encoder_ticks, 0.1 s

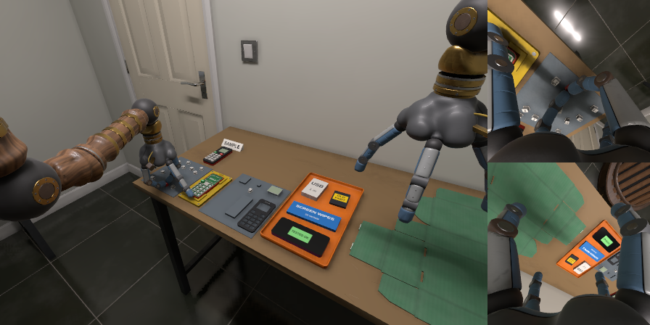R joints 55 76 -109 105 71 -76 -35, 623 -266 1045, 0 0 -100, 0 100 0, 195, tips 0 -110 179, 109 0 179, 0 109 179, -109 0 179. L joints 11 0 18 94 1 -94 -28, 481 454 814, 0 -2 -100, -100 -2 0, 3, tips 0 12 163, 139 0 163, 0 -11 163, -143 0 160. Torso joints 585. Base. Camera 105 -255 1358, 64 55 -53, 63 -78 -5
2670,2918,805,3247,2858,1188,1655,195,0,-110,179,109,0,179,0,109,179,-109,0,179,2171,2045,2255,3114,2064,980,1731,3,0,12,163,139,0,163,0,-11,163,-143,0,160,585,0,0,2048

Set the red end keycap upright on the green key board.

2670,2918,805,3247,2858,1188,1655,195,0,-110,179,109,0,179,0,109,179,-109,0,179,2166,2042,2249,3153,2072,949,1743,1,0,11,162,144,0,159,0,-9,162,-143,0,161,585,0,0,2048
